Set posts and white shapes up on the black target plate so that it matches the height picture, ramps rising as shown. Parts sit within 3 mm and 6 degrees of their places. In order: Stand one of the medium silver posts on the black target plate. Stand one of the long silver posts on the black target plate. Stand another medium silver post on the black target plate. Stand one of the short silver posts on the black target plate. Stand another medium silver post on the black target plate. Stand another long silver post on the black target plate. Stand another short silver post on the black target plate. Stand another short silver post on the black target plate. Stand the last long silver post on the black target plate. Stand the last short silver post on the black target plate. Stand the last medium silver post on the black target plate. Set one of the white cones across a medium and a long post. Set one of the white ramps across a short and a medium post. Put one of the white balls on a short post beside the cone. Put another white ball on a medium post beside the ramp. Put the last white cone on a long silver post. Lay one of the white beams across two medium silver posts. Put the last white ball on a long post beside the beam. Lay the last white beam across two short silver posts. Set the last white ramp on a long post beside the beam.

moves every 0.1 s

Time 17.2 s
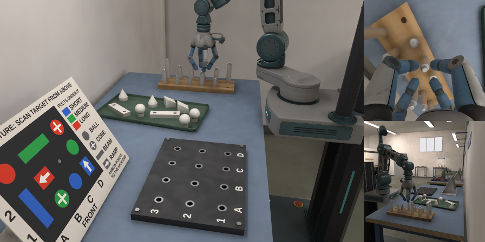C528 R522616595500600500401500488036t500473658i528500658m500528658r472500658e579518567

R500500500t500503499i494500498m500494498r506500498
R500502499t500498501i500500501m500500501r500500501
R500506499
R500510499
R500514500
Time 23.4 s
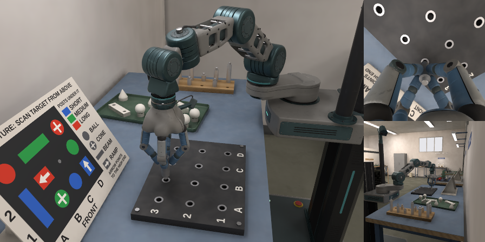C528 R485623421500600500491500400016t500484657i518500656m500519657r482500656e533546474

R500506500
R501506500
R501506500
R500506500
R499504501499500500500
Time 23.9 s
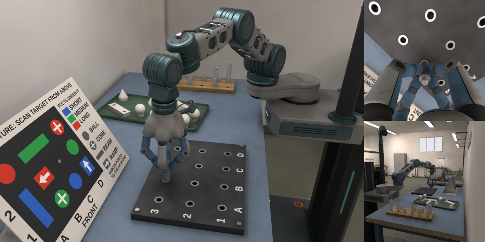C528 R485626421500600500491500400016t500484657i518500656m500519657r482500656e532547474

R500502501
R500501501
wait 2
Rt500508496i488501494m500486493r512501494
Rt500503499i496500498m500495498r504500498
Rt500499500i501500500m500501500r499500500
Rt500497500i503500500m500503500r497500500
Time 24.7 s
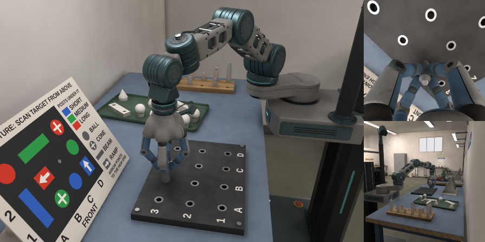C528 R485627421500600499491499400017t500483657i518500657m500519657r482500657e532547475

Rt500495500i505500500m500505500r495500500
Rt500491500i507500500m500507500r493500500
R500500500t500493500
Rt500496500i503500500m500502500
R500498500
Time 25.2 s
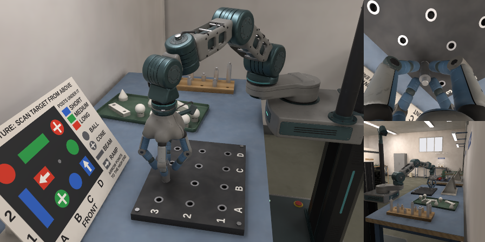C528 R485627421500600499491499400034t500474657i526500657m500527657r474500657e532547475

R500491500
R500482501
R502473504i500500501e502494507
R504467509r500500501e504489512
R509469525e509477524
